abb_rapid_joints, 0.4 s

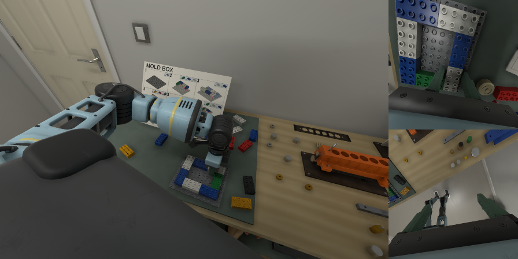R joints 129 68 -87 119 -70 107 -126, 368 -330 332, 0 0 -100, 0 -100 0, 110. L joints 92 36 -96 105 74 -80 -9, 438 155 35, 1 2 -100, 98 19 1, 41. Torso joints 480. Base. Head 33 45. Camera 129 44 565, 59 38 -71, 54 -84 0
T_ROB_R: MoveAbsJ [128.8,68.1,-86.8,118.9,-70.4,106.5,-126.1], vmax, fine, tool0;
T_ROB_R: g_MoveTo 110.0;
T_ROB_L: MoveAbsJ [92.0,36.3,-96.1,105.0,74.4,-79.9,-8.5], vmax, fine, tool0;
T_ROB_L: g_MoveTo 41.3;
Set_torso [480.5];
Set_base [0.0,0.0,0.0];
Set_head [33.0,45.1];

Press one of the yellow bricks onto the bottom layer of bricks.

T_ROB_R: MoveAbsJ [128.7,68.1,-86.9,118.8,-70.5,106.4,-126.2], vmax, fine, tool0;
T_ROB_L: MoveAbsJ [95.0,31.8,-93.9,109.5,77.7,-84.6,3.7], vmax, fine, tool0;
T_ROB_L: g_MoveTo 44.3;
Set_base [0.0,-0.1,0.0];
